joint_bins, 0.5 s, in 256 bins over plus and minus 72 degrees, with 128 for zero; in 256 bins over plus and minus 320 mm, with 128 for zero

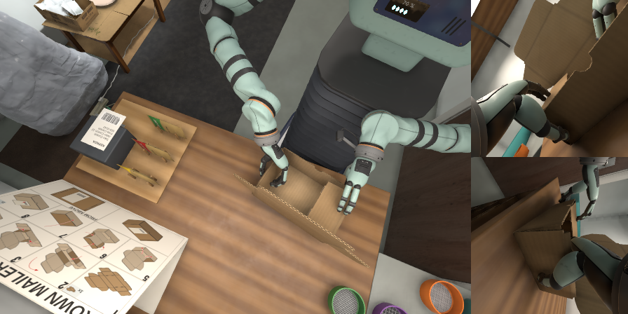R joints 34 48 -55 111 49 -44 -20, 449 -99 28, 55 -1 -83, 5 100 2, 25, tips 12 23 103, 18 61 105, 3 59 104. L joints 8 19 -54 117 -31 -91 92, 397 95 52, 57 20 -79, -80 -5 -59, 70, tips 11 0 104, 18 -82 104, 2 -84 104. Torso joints 262. Base. Camera 633 -72 662, -27 -20 -94, -56 83 -2

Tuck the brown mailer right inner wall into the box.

138 142 109 121 149 174 91 12 128 131 127 128 125 127 128 126 127 128 128 128 128 128 128 128 175 128 128 128 128 128 128 128 128 128 128 128 128 128
